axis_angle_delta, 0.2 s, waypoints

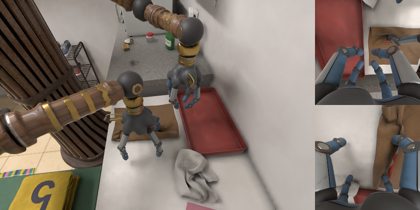R 643 -186 860, 6 -12 -99, 37 93 -9, 166, tips 0 -92 179, 101 0 178, 0 93 179, -92 0 179. L 761 -2 953, 0 -14 -99, -35 -93 14, 40, tips 0 30 179, 30 0 179, 0 -30 178, -29 0 179. Base. Camera 834 -444 1419, -26 62 -74, 94 33 -5

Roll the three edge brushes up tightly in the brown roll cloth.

right position: -0.1 0.3 0.1; rotation: -0.71 0.69 0.16 0.6; gripper: 16.5; thumb: 0.0 0.0 0.0; index: -0.8 0.0 0.1; middle: 0.0 0.0 0.0; ring: 0.0 0.0 0.0
left position: 0.0 -0.1 0.0; rotation: -0.74 -0.31 -0.59 0.1; gripper: 4.0; thumb: 0.0 0.0 0.0; index: 0.0 0.0 0.0; middle: 0.0 0.0 0.0; ring: 0.0 0.0 0.0
base: 0.0 0.0 0.0
